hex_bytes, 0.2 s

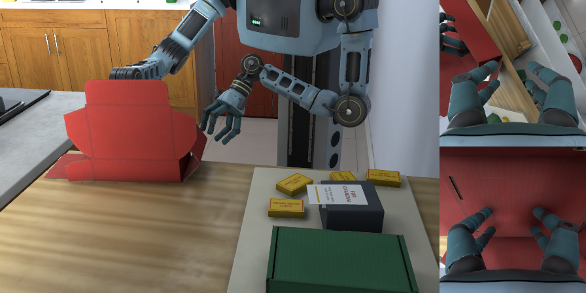R -257 594 1134, -2 98 -20, 100 0 -9, 64, tips 19 -40 131, 19 40 131, -19 40 131, -19 -40 131. L -34 567 1247, -52 72 -46, 61 69 39, 46, tips 19 31 131, 19 -31 131, -19 -31 131, -19 31 131. Base. Camera 616, -2 44 90, 100 3 0

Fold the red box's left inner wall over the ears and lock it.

8008008008008008006DC80080080080080080080080080080080080065B7F37CA7C46CC53C959800800800800800800800800800800800800800800800
